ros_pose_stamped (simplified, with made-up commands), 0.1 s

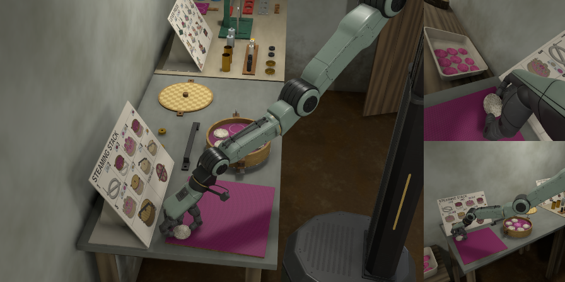R 575 579 11, 0 0 -100, 77 64 0, 31, tips 21 21 134, 21 91 135, 8 53 86, -13 48 76. Base. Camera 176 1644 1214, 22 -77 -60, -96 -27 0
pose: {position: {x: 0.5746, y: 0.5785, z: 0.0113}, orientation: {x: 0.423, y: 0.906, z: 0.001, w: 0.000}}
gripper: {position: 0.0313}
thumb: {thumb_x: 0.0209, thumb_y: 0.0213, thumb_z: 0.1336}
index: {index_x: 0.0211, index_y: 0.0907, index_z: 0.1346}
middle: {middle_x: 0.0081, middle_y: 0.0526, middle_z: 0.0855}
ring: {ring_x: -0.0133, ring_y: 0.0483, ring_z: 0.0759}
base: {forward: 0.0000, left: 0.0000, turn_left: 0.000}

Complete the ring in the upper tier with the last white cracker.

pose: {position: {x: 0.5738, y: 0.5771, z: 0.0061}, orientation: {x: 0.422, y: 0.906, z: -0.001, w: 0.000}}
gripper: {position: 0.0165}
thumb: {thumb_x: 0.0211, thumb_y: 0.0270, thumb_z: 0.1331}
index: {index_x: 0.0221, index_y: 0.0847, index_z: 0.1332}
middle: {middle_x: 0.0081, middle_y: 0.0526, middle_z: 0.0815}
ring: {ring_x: -0.0133, ring_y: 0.0483, ring_z: 0.0737}
